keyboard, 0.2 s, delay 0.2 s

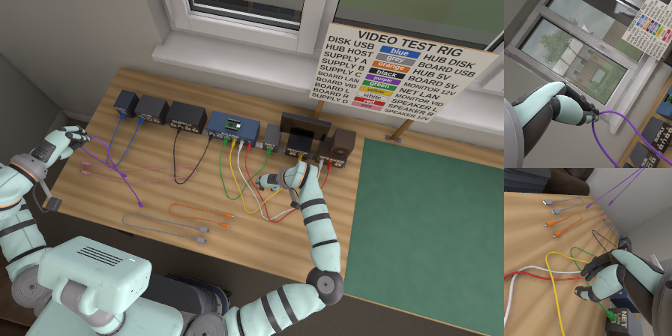R 44 942 310, 2 100 6, -97 0 26, 20, tips 13 23 104, 20 56 105, 6 56 106. L -398 589 319, 17 77 62, -47 62 -64, 0, tips 13 -34 105, 20 -38 104, 6 -40 106. Base. Camera 1792, -1 93 38, 100 1 0

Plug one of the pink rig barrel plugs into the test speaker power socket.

L> a1 r1
